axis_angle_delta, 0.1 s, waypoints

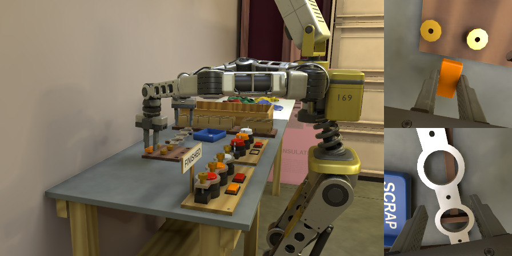R 601 -201 70, 0 0 -100, 99 11 0, 58. L 598 186 57, 5 1 -100, -100 8 -4, 25. Base. Camera 65 1339 417, 30 -93 -22, -95 -31 0

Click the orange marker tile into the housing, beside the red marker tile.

right position: -0.1 0.0 0.1
left position: -8.5 -4.8 2.6; rotation: -0.62 0.67 -0.41 0.6; gripper: 1.5
base: 0.0 0.0 0.0
